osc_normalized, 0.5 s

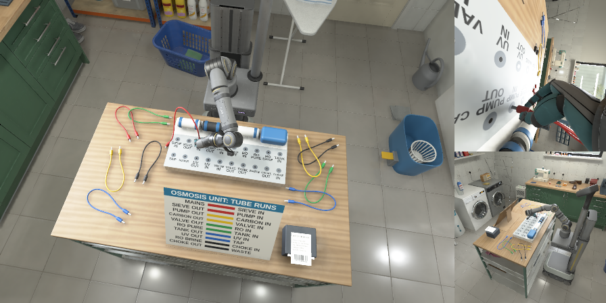R 473 -51 77, -61 -35 -71, 50 -87 0, 3, tips 13 28 104, 14 50 105, 5 38 53. Base. Camera 1072 141 1191, -45 -5 -89, -15 99 2

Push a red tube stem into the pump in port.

[-0.035, -0.019, -0.007, 0.000, 0.000, 0.000, 1.00, 0.000, 0.000, 0.000, 0.000, 0.000, 0.000, 0.000, 0.000, 0.000, 0.000, 0.000, 0.000]
